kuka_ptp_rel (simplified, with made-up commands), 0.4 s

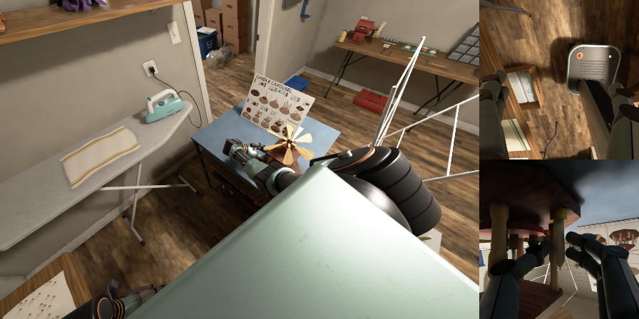R joints 26 7 45 -50 -92 22, 458 -501 874, -29 -81 -51, 95 -33 -1, 16, tips 0 -17 146, 12 16 147, -12 16 147. L joints -35 5 138 2 -102 92, 226 256 924, 0 4 -100, -3 -100 -4, 126, tips 0 75 145, 12 -74 147, -12 -74 147. Torso joints 847. Base. Camera 110 -44 1598, 45 -35 -82, -61 -79 0

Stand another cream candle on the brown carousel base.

R: PTP_REL {A1 -0.19, A2 -0.26, A3 0.73, A4 -0.18, A5 -0.50, A6 -0.28}
R: GRIP(21.6)
